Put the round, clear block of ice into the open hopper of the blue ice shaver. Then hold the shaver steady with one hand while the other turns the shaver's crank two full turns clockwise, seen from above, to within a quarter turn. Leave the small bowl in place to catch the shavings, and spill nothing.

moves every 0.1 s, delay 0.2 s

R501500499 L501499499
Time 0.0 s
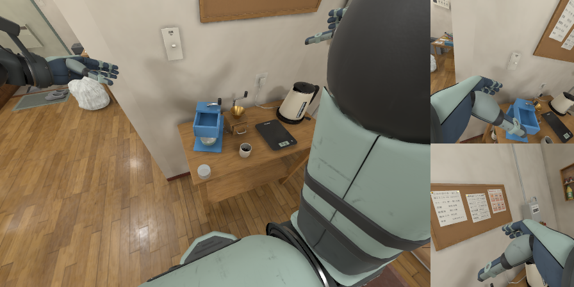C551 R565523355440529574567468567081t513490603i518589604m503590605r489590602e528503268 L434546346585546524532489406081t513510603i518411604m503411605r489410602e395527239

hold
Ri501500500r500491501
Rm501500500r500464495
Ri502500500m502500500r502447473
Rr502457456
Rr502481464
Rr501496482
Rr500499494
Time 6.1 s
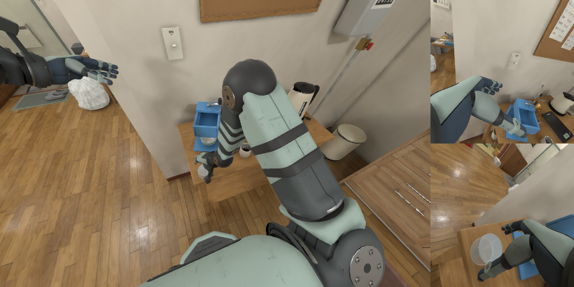C551 R490652333500600500426500567081t513489603i520589604m505590605r491534556e518536310 L434546346585546524532489406081t513510603i518411604m503411605r489410602e395527238

R501514499
R501508499
hold
hold
Rt500502501i500496501m500498500
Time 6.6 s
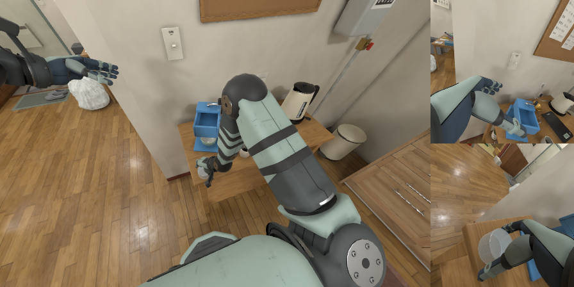C551 R490659333500600500426500567081t513489603i520589604m505590605r491534556e517541313 L434546346585546524532489406081t513510603i518411604m503411605r489410602e395527238

Rt500505501i500492501m500495500
Rt500508501i500490501m500492500
Rt500510501i500490500m500490500
Rt500510500i500490500m500489500
Rt500510500i500502500m500489500
Rt500503500i500501500m501500500r500500499
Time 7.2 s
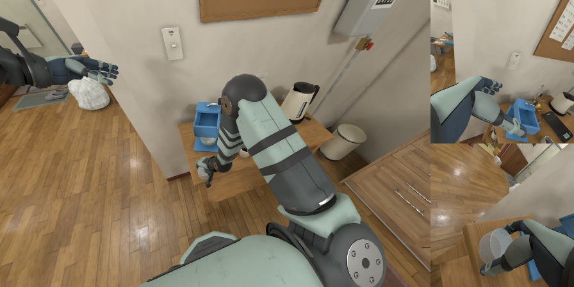C551 R490659333500600500426500567066t513499605i520577605m505580605r491534556e517541313 L434546346585546524532489406081t513510603i518411604m503411605r489410602e395527238

Rt500511501i500496500m500498500r500500498
Rt500521500i499489500m500493499r500500497
Rt501521499i499489500m499490499
Rt501522497i499486499m500486498r500500498
Rm500486498r500500498
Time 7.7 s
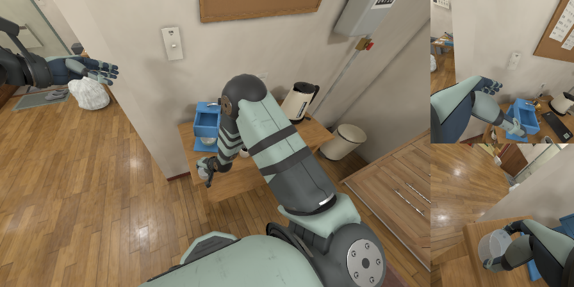C551 R490659333500600500426500567057t513506605i520575605m505577605r491534553e517541313 L434546346585546524532489406081t513510603i518411604m503411605r489410602e395527238

Rr500500498
Rr500500498
Rt501524498m500489499r500500498
R501498499
R502489500r500501498
R502479500
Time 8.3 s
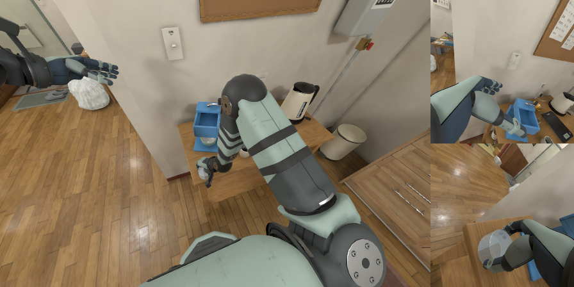C551 R490659333500600500426500567057t513505605i520573605m505575605r492534550e517541313 L434546346585546524532489406081t513510603i518411604m503411605r489410602e395527238

R501468501
R501460502
R502452505t502524498r500501499
R502448506
R502445507
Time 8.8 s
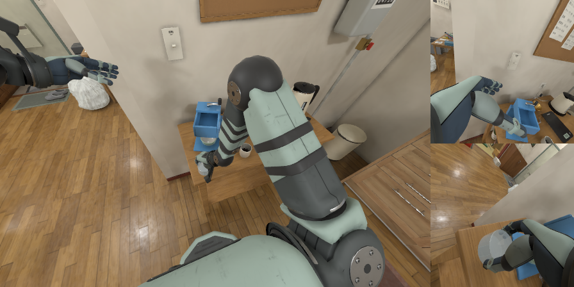C551 R490644334500600500426500567057t513505605i520573605m505575605r491535548e522525304 L434546346585546524532489406081t513510603i518411604m503411605r489410602e395527238

R502445508
R502447514
R503450522
R504459532
R505468542
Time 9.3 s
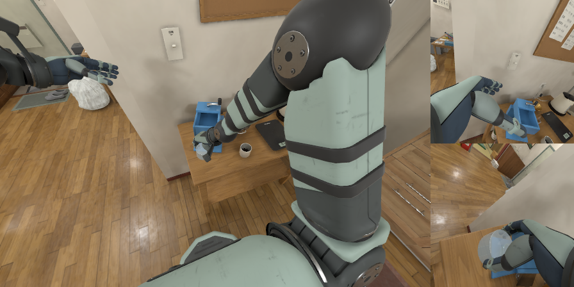C551 R490615340500600500426500567057t513505605i520573605m505575605r491536547e533509289 L434546346585546524532489406081t513510603i518411604m503411605r489410602e395527239

R506481549
R506491552
R505499549
R505501542
R504501531501500500500
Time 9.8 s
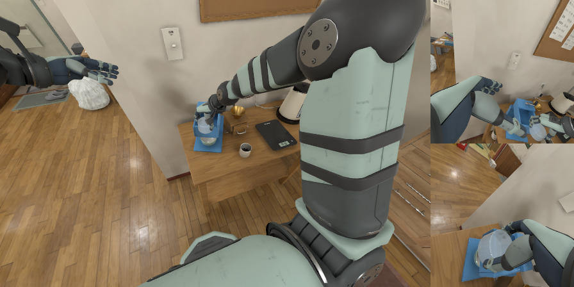C551 R493603365500600499426500567057t513505605i520573605m505575605r491536547e538514299 L434546346585546524532489406081t513510603i518411604m503411605r489410602e395527238

R503501520
R502500510
hold
hold
hold
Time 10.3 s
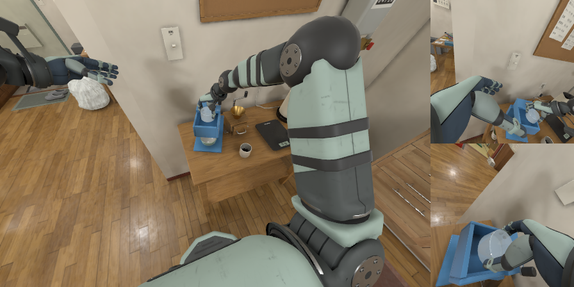C551 R495604378500600500426500567057t513505605i520573605m505575605r491536547e538520305 L434546346585546524532489406081t513510603i518411604m503411605r489410602e395527238

hold
R500499499
hold
R500498498
hold
R500499499
hold
R501501499
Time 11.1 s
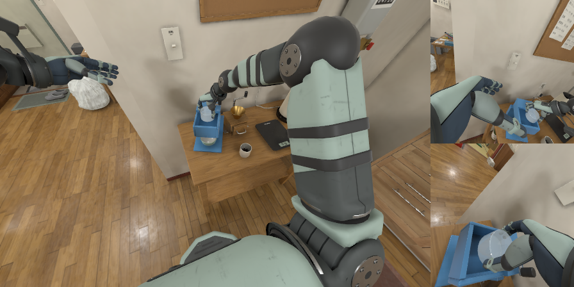C551 R494604377500600500426500567057t513505605i520573605m505575605r491536547e538520305 L434546346585546524532489406081t513510603i518411604m503411605r489410602e395527238

R501507499
R501515499
R502520499
R502521499
R501521499
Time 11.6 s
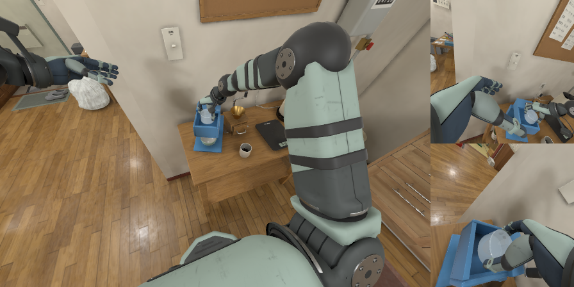C551 R494610377500600500426500567057t513505605i520573605m505575605r491536547e537522308 L434546346585546524532489406081t513510603i518411604m503411605r489410602e395527238

R501521499
R501518499
R501513499
R501510499
R501508499t501518499i499491500m500491499
